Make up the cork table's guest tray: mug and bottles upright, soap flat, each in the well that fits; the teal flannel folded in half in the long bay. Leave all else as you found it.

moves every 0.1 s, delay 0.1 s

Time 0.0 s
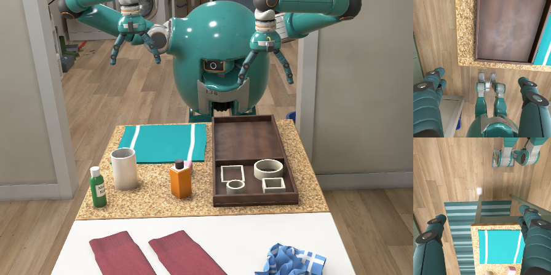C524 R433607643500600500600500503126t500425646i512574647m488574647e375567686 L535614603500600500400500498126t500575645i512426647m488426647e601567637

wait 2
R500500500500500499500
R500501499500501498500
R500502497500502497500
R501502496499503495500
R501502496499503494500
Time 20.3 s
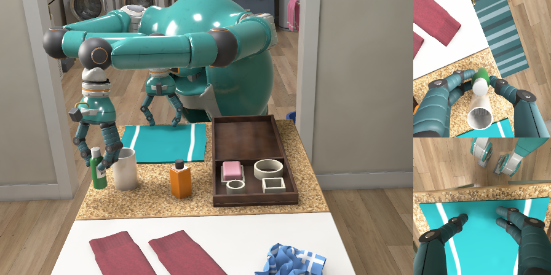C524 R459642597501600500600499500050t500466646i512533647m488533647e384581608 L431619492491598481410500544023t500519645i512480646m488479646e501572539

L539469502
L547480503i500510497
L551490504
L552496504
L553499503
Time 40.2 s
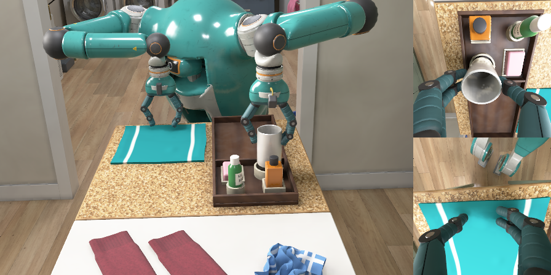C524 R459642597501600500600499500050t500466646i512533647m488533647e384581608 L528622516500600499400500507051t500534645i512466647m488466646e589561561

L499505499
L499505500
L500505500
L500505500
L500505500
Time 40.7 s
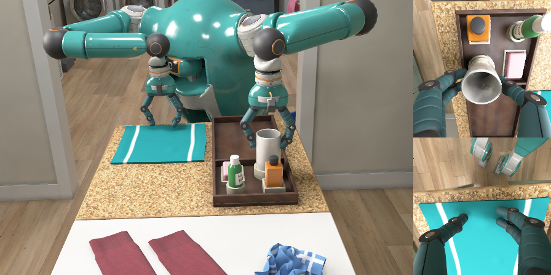C524 R459642597501600500600499500050t500466646i512533647m488533647e384581608 L528625516500600499400500507051t500534645i512466647m488466646e588561561

L500505500
L500506500
L500506500
L500505500
L500505501
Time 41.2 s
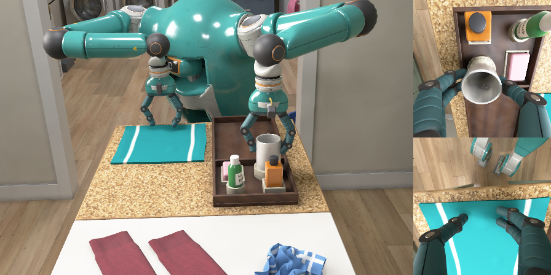C524 R459642597501600500600499500050t500466646i512533647m488533647e384581608 L528628516499600499400500507051t500534645i512466647m488466646e588562560

L500504501
L500502500
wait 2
L500499500t500488498i500510498m500509498
R500499500 Lt500495499i500504499m500504499
Lt500501500i500499500m500499500
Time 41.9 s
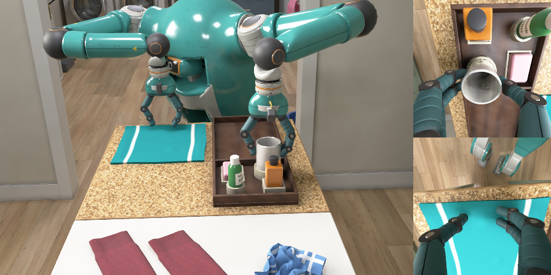C524 R459642597501600500600499500050t500466646i512533647m488533647e384581608 L528630516500600499400500507051t500535645i512466647m488466646e588562560

L500498500t500502500i500498500m500498500
L500493500t500503500i500497500m500497500
R500501500 L499486500t500504500i500496500m500496500
L492477503500499500500t500505500i500495500m500495500
L482471507
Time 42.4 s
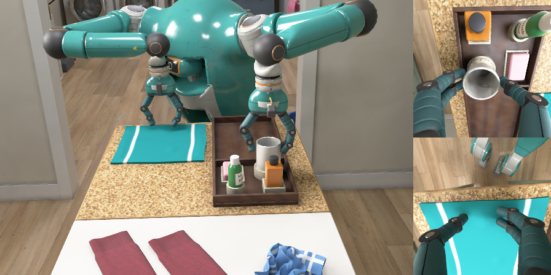C524 R459642597501600500600499500050t500466646i512533647m488533647e384581608 L528626516499600499400499507058t500538645i512463647m488463646e588562560

L469477512
L458487516e480501480
L454494518500499500500
L452497518
L453500518501499500500
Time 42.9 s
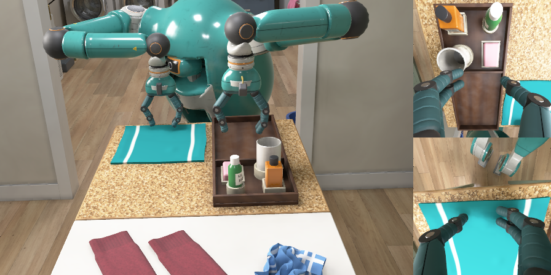C524 R459642597501600500600499500050t500466646i512533647m488533647e384581608 L510616523499600499400499506065t500542645i512459647m488460646e580562552

L452500518
L452501519500499500500
L452503519
L453506518500499501500
L454510517e459505486
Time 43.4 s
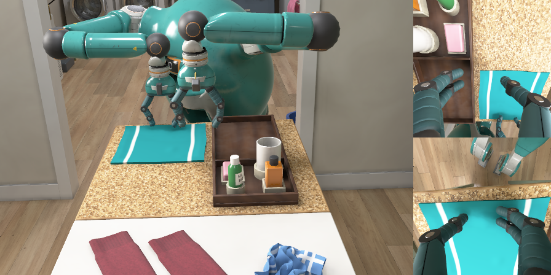C524 R459642597501600500600499500050t500466646i512533647m488533647e384581608 L484617534500600499400500504065t500542645i512459647m488460646e558566540

L456517517500499501500e458506488
L459524516500499500500
L467531513500499500500
L476535510
L485533505500499501500
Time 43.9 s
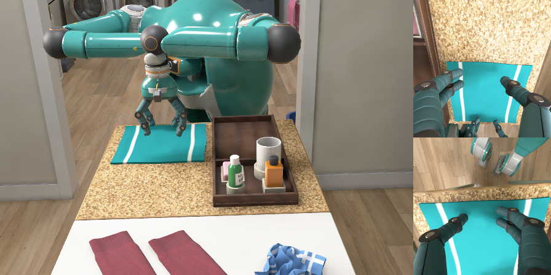C524 R459642597501600500600499500050t500466646i512533647m488533647e384581608 L461628543500600500400500502065t500542645i512459647m488460646e536571534

L493529503
L497520501
L499513501
L500506500
hold
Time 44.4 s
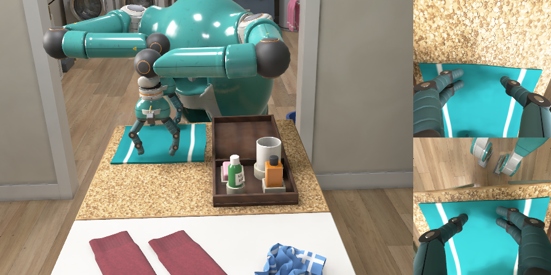C524 R459642597501600500600499500050t500466646i512533647m488533647e384581608 L457641545499600500400499501065t500542645i512459647m488460646e531578533

hold
hold
L500500500
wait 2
R502504502t500505500i500495500m500495500 L501501501t500495500i500505500m500505500
R503508503499500499500 L501502502
R503508502t500505500i500495500m500495500 L501501502500500499500t500495500i500505500m500505500
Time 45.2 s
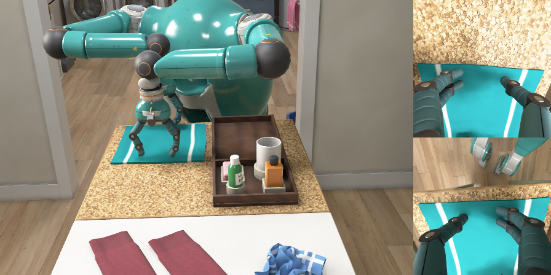C524 R459643597501600500600499500049t500467646i512532647m488532647e384582608 L457642545499600500400499502064t500541645i512459647m488460646e531579533

R501505501t500506500i500495500m500495500 L500500501t500495500i500505500m500505500
Rt500506500i500495500m500495500 Lt500495500i500505500m500505500
Rt500506500i500495500m500495500 L500501500t500495500i500505500m500505500
Rt500506500i500495500m500494500 L500504500t500495500i500505500m500505500
Rt500506500i500494500m500494500 L500508500t500495500i500505500m500505500
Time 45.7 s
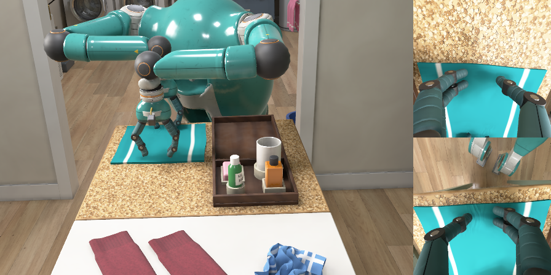C524 R460644598502600499600498500036t500474646i512527647m488527647e384583608 L457642546500600500400500502048t500533645i512467647m488468646e531579533

Rt500507499m500494499 L500507500t500495500i500505500m500505500
Rt500507499i500493499m500493499 L499504500t500495500i500505500m500505500
R498501500t500507499i500493499 L499503500t500495500i500505500m500505500
Rt500506500i500498499m500495500 Lt500495500i500506500m500505500
Rt500505500m500495500 Lt500495500i500501500m500505500
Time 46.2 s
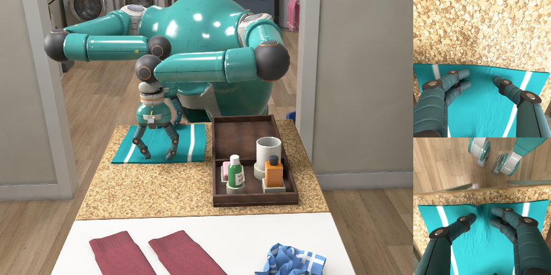C524 R460644598502600499600498500023t500482646i512524647m488521647e384583608 L457644546500600499400500501039t500527646i512470647m488473647e531580533

Rt500505500m500495500 Lt500495500m500505500
Rt500506500m500494500 L500502500t500494500m500506500
Rt500507499m500493499 Lt500494500
Rt500507499m500493499 L500502500t500493499m500507499
R500501500t500502499m500492499 Lt500493499m500507499
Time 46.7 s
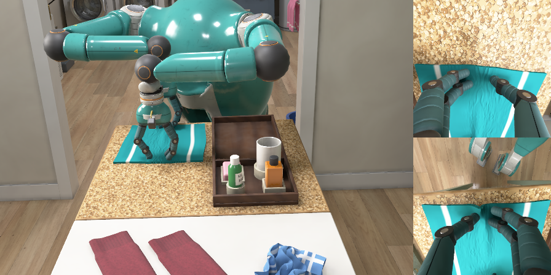C524 R460644598502600499600498500016t500488646i512524647m488517648e384583608 L457644546500600499400500502032t500522646i512470647m488476647e531580533

L500501500t500493499m500507499
R500501500m500493499 Lt500494500m500506500
Rt500502499m500497499 Lt500494500m500506500
Rt500513494i500491497m500489495 Lt500495500m500506500
Rt500524487i500482494m500480491 Lt500494500m500506500
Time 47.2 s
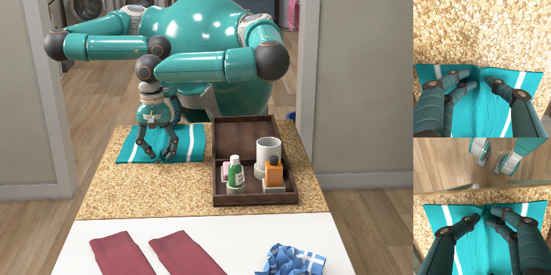C524 R460644598502600499600498500013t500489646i512523646m488514648e384583608 L457644546500600499400500502020t500514646i512470647m488484647e531580533

Rt500529482i500477491m500475487 Lt500494499m500507499
Rt500524484 Lt500494500m500507499
Rm500476488 Lt500494500m500508499
Rt500524485i500487495 Lt500494500m500507499
Lt500493499m500505499
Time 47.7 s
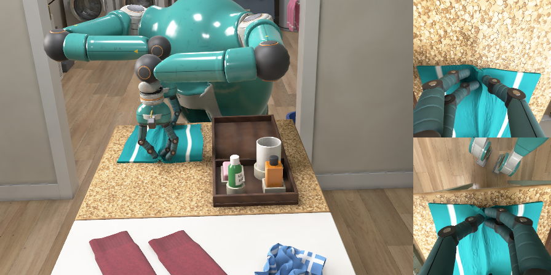C524 R460644598502600499600498500000t500496643i512512643m488511646e384583608 L457644546500600500400500502011t500508647i512471647m488488648e531580533

Lt500487493i500511497m500512495
Rt500524484i500486494m500475488 Lt500476485i500520494m500521490
Lt500469478i500526491m500529485
Lt500472480
Lt500473481i500513495
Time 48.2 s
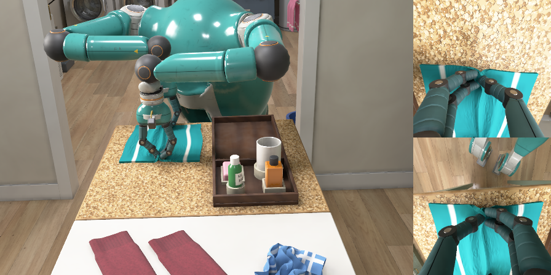C524 R460644598502600499600498500000t500496643i512512643m488511646e384583608 L457644546500600500400500502000t500501644i512486643m488489647e531580533

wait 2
R500500500 L500500499
R500499500
R500495500 L500495499
R501488500 L501488500
R502476501 L502475500e502483501
R503463501 L503462500
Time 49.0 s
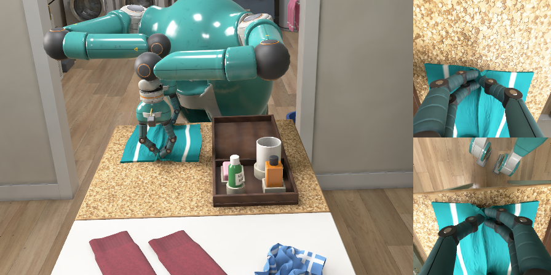C524 R460642598502600499600498500000t500496643i512512643m488511646e384581608 L457642546500600500400500502000t500501644i512486643m488489648e531579533

R506454501 L505454500
R509450500500500499500 L508451499500500499500
R519457498500500497500 L518457497501500497500
R531467495501499495500 L531467495501500495500
R541486493501499494500 L542485493500500493500
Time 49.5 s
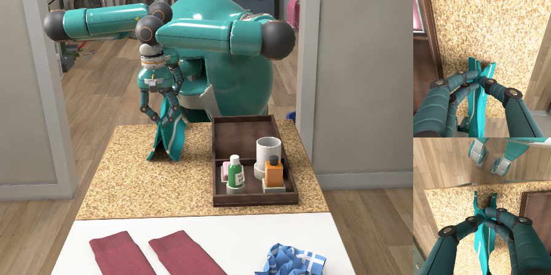C524 R465619597504600499600496500000t500496643i512512643m488511646e388568606 L462618545502600500400502502000t500501644i512486643m488489648e535567534

R546504491500500493500 L547504492500500493500
R546516491500500493500e533510485 L548516493500500493500
R547520492500500493500e533513486 L548519493500499493500
R547522493499500493500e532515488 L547521494500499493500e535501511
R546524494499500493500 L546522496500500493500
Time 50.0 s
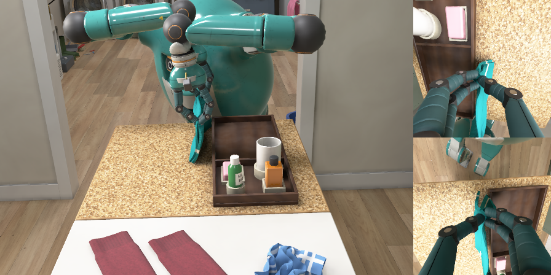C524 R489620593516599500599484501000t500497643i512512643m488511646e406570598 L487620541514599500401514501000t500501644i512486643m488489648e554566538

R545526496500500493500 L545522497500500493500
R544529498500500493500 L545527499500500493500
R543528498499500494500 L544525500500500495500
R543525499499500496500 L542523501500500496500
R538520500 L538518501
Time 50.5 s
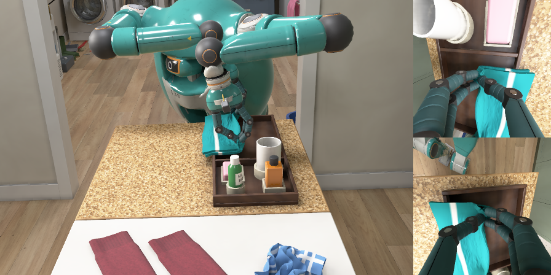C524 R514633591527596500596473501000t500497643i512512643m488511646e423580594 L512633539525597500403525501000t500500644i512486643m488489648e572567546

R532515500 L532513501500500499500
R524509500 L524509501
R516505500 L516505500
R508503500 L508502500
hold
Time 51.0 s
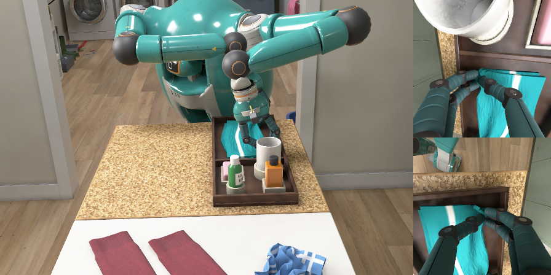C524 R530640591528596500596472501000t500497643i512512643m488511646e438584594 L528640540527596500404527501000t500500644i512486643m488489648e583565554

hold
R500500500500500499500 L500500500
hold
hold
hold
